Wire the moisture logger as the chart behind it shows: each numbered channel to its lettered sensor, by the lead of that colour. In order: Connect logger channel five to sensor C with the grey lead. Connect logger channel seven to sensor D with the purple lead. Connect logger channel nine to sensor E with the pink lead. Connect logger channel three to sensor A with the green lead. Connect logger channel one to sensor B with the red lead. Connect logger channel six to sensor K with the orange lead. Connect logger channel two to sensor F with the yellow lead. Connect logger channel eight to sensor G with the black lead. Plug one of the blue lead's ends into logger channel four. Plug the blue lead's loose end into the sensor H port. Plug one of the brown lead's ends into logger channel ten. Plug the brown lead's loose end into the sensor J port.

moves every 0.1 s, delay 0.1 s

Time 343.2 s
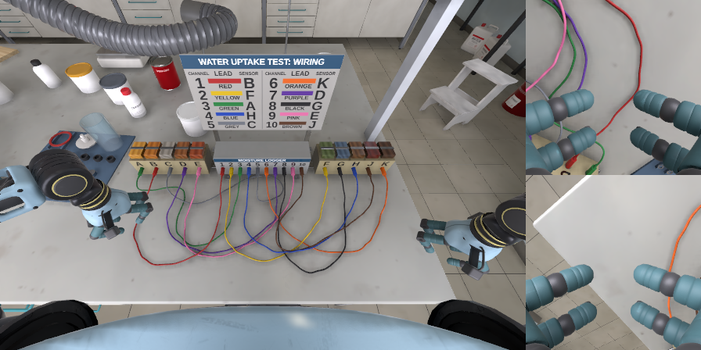C555 R603630285500600500417500556029t519478609i519523609m481523610r481478609e622547216 L414628301500600500418500443028t519522609i519478609m481478609r481522609e370549242 E500556

hold
hold
hold
hold
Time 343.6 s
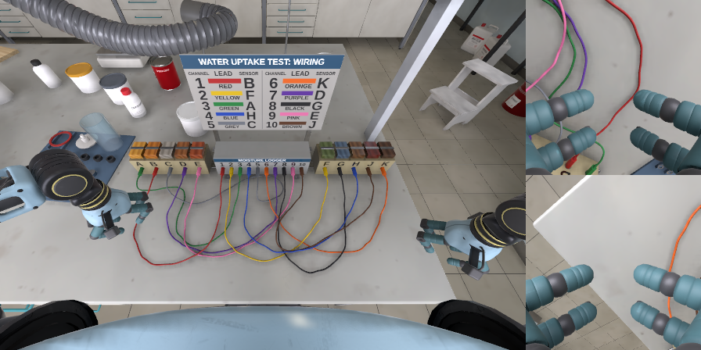C555 R603630285500600500417500556029t519478609i519523609m481523610r481478609e622547216 L414628301500600500418500443028t519522609i519478609m481478609r481522609e370549242 E500556

done
